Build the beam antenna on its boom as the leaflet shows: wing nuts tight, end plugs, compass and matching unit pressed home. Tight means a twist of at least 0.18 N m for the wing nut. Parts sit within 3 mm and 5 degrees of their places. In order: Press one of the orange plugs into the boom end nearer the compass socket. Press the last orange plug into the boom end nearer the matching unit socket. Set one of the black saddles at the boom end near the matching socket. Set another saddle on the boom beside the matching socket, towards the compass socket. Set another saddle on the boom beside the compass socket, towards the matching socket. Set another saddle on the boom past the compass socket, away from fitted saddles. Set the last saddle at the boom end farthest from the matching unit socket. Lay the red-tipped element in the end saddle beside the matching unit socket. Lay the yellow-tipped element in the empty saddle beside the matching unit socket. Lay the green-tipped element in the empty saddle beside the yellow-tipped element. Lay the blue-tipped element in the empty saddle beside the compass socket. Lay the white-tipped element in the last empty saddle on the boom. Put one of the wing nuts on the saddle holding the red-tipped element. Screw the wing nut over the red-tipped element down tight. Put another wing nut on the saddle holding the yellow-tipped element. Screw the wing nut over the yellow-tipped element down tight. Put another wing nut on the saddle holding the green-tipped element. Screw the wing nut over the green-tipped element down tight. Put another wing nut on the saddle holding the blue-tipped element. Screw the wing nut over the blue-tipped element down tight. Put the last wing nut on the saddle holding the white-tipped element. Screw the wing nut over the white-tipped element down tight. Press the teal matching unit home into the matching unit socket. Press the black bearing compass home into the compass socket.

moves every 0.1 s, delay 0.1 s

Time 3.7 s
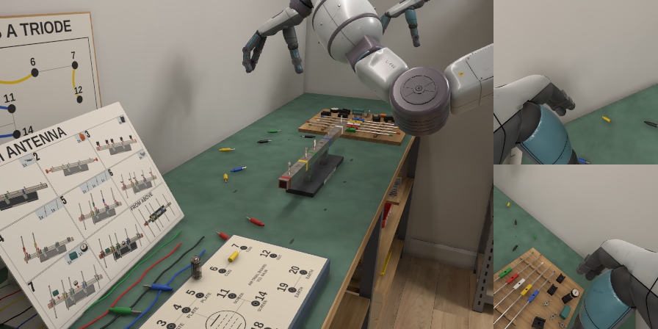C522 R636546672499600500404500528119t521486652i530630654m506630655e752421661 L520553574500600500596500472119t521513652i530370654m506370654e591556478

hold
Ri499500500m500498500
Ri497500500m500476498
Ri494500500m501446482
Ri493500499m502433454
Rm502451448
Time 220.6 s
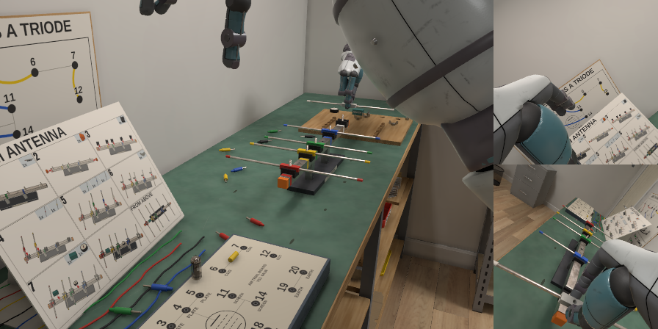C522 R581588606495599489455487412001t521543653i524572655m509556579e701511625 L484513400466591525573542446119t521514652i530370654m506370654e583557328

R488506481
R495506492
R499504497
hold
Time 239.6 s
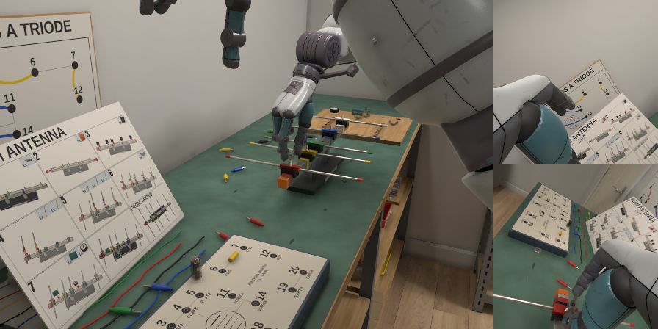C522 R526590494498600497433496426016t522533653i523582655m509555579e621515597 L484513400466591525573542446119t521514652i530370654m506370654e583557328

R500506500
R500506500
R500504500
hold
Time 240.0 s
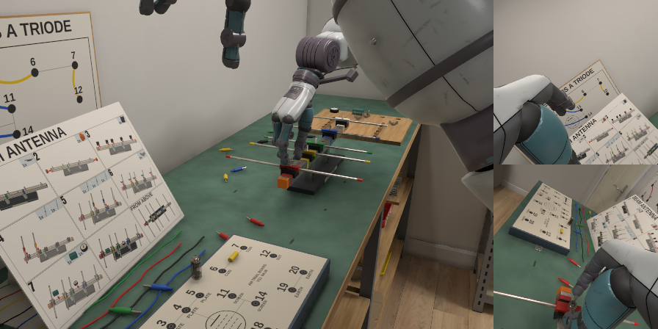C522 R526592494498600497433496426016t522533653i523582655m509555579e621516597 L484513400466591525573542446119t521514652i530370654m506370654e583557328

hold
Rt501509498
Rt500504499i500495499
Rt500499500i500501500
hold
Ri500501500
Rt500499500i500501500
Rt501498500i500502500
Rt500494500i499506500m500499502
Rt500495500m500499507
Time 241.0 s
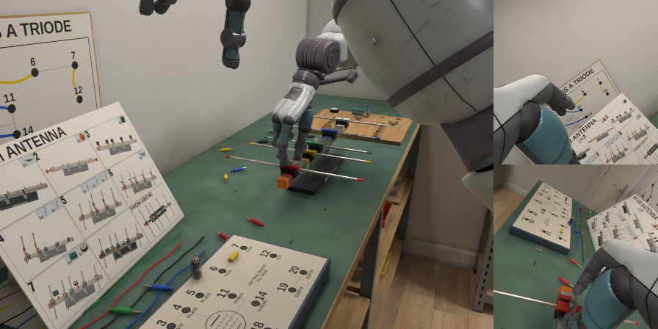C522 R526593494498600497433496426019t522531653i523585655m509555579e621517596 L484513400466591525573542446119t521514652i530370654m506370654e583557328

Rt499497500i499503500m500499510
Rm500499509
R508499501501500500500m500500507
R517498502502500498500t500501500m500500503
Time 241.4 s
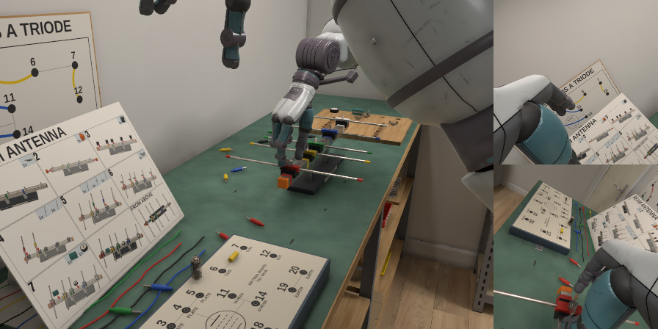C522 R526593494498600497433496426025t522526653i522590655m509554588e621517597 L483513400466591525573542446119t521514652i530370654m506370654e583557328

R510498506502500498500m500501503
R493499510e498494499
R487500518
R493501524501500500500i500499499
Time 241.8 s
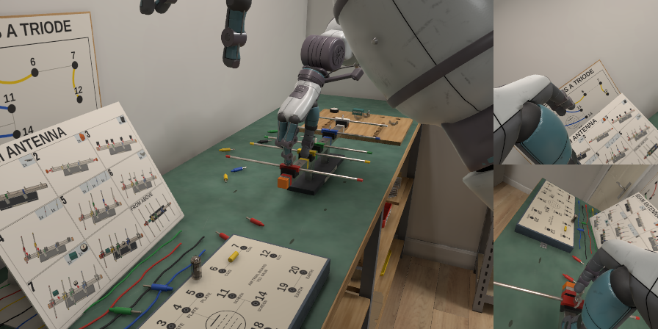C522 R529592496500600499433499426025t522527653i522590655m509554592e623515598 L484513400466591525573542446119t521514652i530370654m506370654e583557328

R507502523
R520501515
R524500502i501497500
R522500487i501495500
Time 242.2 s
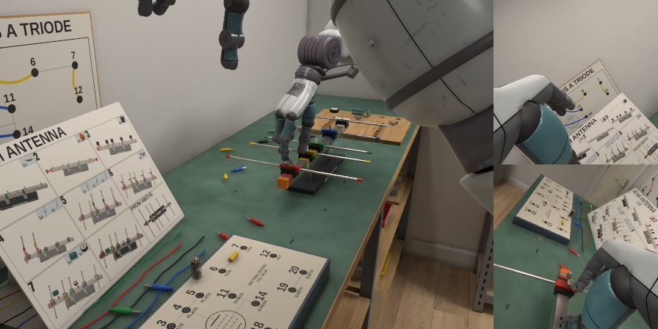C522 R530592504499600500433500426026t522527653i522592655m509555593e628514602 L483513400466591525573542446119t521514652i530370654m506370654e583557328

R510500477e492498495
R496501474e483498488
R483501481e480500485
R475501493i500503500e483501486
